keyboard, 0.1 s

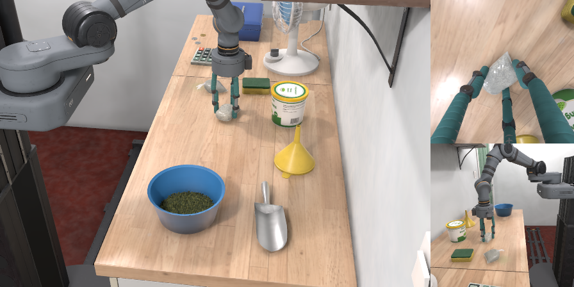R 42 857 1390, 1 100 0, 45 0 89, 57. Camera 881, 0 58 81, 100 0 0

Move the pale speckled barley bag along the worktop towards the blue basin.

> a1 r13 s2 e2 x2
